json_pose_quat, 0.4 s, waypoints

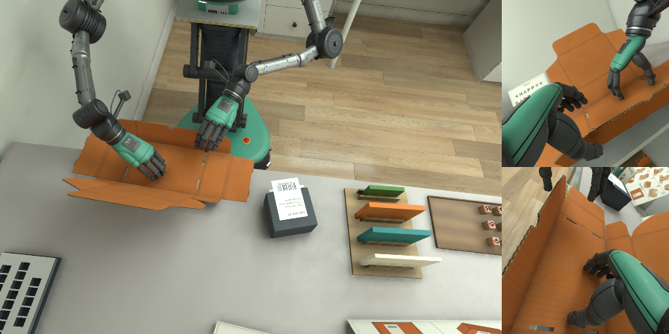R 574 -134 868, 2 -3 -100, 32 95 -2, 76, tips 15 1 124, 21 92 126, 4 92 125, -13 93 121, -27 93 108. L 494 27 921, 41 -34 -85, -85 19 -49, 73, tips 15 -3 124, 21 -90 126, 4 -91 125, -12 -92 122, -28 -93 108. Base. Camera 964 166 1689, -45 1 -89, -9 99 6
{"right": {"position": [0.574, -0.134, 0.868], "rotation": [0.012, 0.160, 0.987, -0.012], "gripper": 0.076, "thumb": [0.015, 0.001, 0.124], "index": [0.021, 0.092, 0.126], "middle": [0.004, 0.092, 0.125], "ring": [-0.013, 0.093, 0.121], "little": [-0.027, 0.093, 0.108]}, "left": {"position": [0.494, 0.027, 0.921], "rotation": [0.065, -0.577, 0.768, -0.271], "gripper": 0.073, "thumb": [0.015, -0.003, 0.124], "index": [0.021, -0.090, 0.126], "middle": [0.004, -0.091, 0.125], "ring": [-0.012, -0.092, 0.122], "little": [-0.028, -0.093, 0.108]}, "base": [0.000, 0.000, 0.000]}

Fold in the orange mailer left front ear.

{"right": {"position": [0.571, -0.136, 0.850], "rotation": [-0.003, 0.162, 0.986, -0.036], "gripper": 0.082, "index": [0.021, 0.091, 0.125], "middle": [0.003, 0.105, 0.127], "ring": [-0.012, 0.093, 0.121], "little": [-0.027, 0.094, 0.108]}, "left": {"position": [0.496, 0.082, 0.907], "rotation": [-0.037, -0.641, 0.743, -0.188], "gripper": 0.072, "index": [0.021, -0.090, 0.125], "ring": [-0.012, -0.091, 0.122], "little": [-0.028, -0.094, 0.107]}}
